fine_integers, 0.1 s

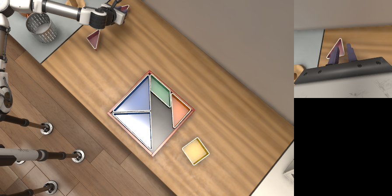R 892 -48 89, 71 13 -69, 17 -99 -1, 25. Base. Camera 444 -572 1149, 18 15 -97, 64 -77 0
89222,-4826,8921,-28148,-2307,-12016,2468,0,0,0

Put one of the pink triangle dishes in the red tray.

90528,-3924,7421,-27944,-2906,-11927,2468,-6,-19,-1
